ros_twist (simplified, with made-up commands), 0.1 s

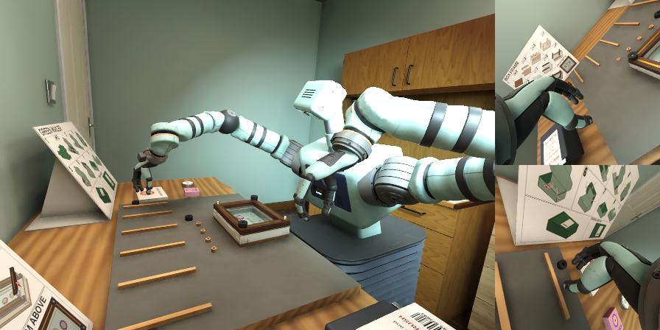R 719 -219 891, -1 1 -100, 51 -86 -1, 33, tips 12 17 105, 20 62 105, 5 62 105. L 457 279 974, 0 0 -100, -100 0 0, 34, tips 12 -16 105, 20 -63 106, 5 -63 106. Base. Camera 749 594 1131, -43 -88 -19, -90 43 5

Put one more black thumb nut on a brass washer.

right_twist: {linear: {x: 0.072, y: -0.039, z: -0.049}, angular: {x: 0.00, y: -0.01, z: 0.73}}
right_gripper: {position: 0.033}
right_thumb: {thumb_x: 0.000, thumb_y: 0.000, thumb_z: 0.000}
right_index: {index_x: 0.000, index_y: 0.000, index_z: 0.000}
right_middle: {middle_x: 0.000, middle_y: 0.000, middle_z: 0.000}
left_twist: {linear: {x: 0.001, y: -0.005, z: 0.001}, angular: {x: 0.00, y: 0.00, z: 0.00}}
left_gripper: {position: 0.034}
left_thumb: {thumb_x: 0.000, thumb_y: 0.000, thumb_z: 0.000}
left_index: {index_x: 0.000, index_y: 0.000, index_z: 0.000}
left_middle: {middle_x: 0.000, middle_y: 0.000, middle_z: 0.000}
cmd_vel: {linear: {x: 0.000, y: 0.000}, angular: {z: 0.00}}
